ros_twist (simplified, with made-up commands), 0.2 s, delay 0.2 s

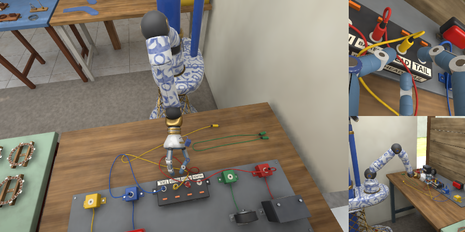R 690 -31 91, 92 -5 -38, -2 -100 9, 34, tips 0 -24 147, 21 12 147, -24 12 147. Base. Camera 836 -33 764, -52 2 -85, 7 100 -2

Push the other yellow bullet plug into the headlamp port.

twist: {linear: {x: -0.182, y: 0.110, z: 0.040}, angular: {x: 1.00, y: 0.72, z: -0.47}}
gripper: {position: 0.029}
thumb: {thumb_x: 0.000, thumb_y: 0.000, thumb_z: 0.000}
index: {index_x: 0.000, index_y: 0.000, index_z: 0.000}
middle: {middle_x: 0.000, middle_y: 0.000, middle_z: 0.000}
cmd_vel: {linear: {x: 0.000, y: 0.000}, angular: {z: 0.00}}
